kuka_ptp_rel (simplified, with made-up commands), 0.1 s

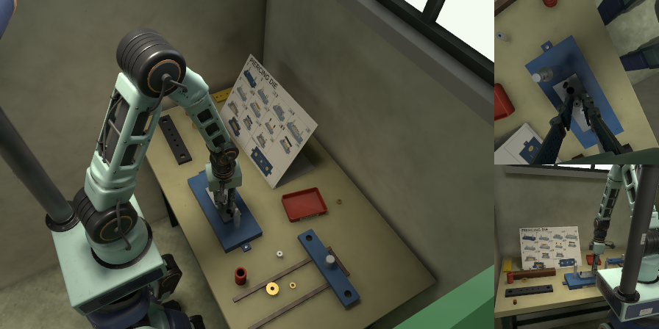R joints -9 24 0 139 9 16 -74, 342 61 78, 1 4 -100, -96 27 0, 22. Torso joints 414. Base. Camera 91 -506 1099, 30 52 -80, 88 -48 2

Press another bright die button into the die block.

PTP_REL {A1 -2.49, A2 -0.37, A3 -1.88, A4 -0.61, A5 -1.32, A6 1.57, A7 2.06}
